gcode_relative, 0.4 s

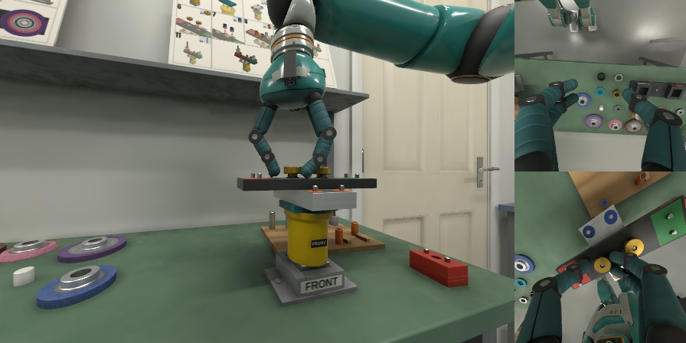R 402 -148 167, 1 1 -100, -52 -86 -1, 28, tips 0 -23 146, 12 21 146, -12 22 147. L 320 210 233, 0 -1 -100, 4 100 -1, 64, tips 0 41 145, 12 -40 147, -12 -40 147. Base. Head -18 0. Camera 185 -28 160, 95 -31 0, -31 -95 0

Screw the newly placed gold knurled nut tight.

T1 G91 G1 X0.0 Y0.0 Z0.0 A0.0 B0.0 C0.0 S14.1
T1 M100 (thumb) 0.0 8.6 0.0
T1 M100 (index) 0.0 -7.3 -0.4
T1 M100 (middle) 0.0 -7.4 0.0
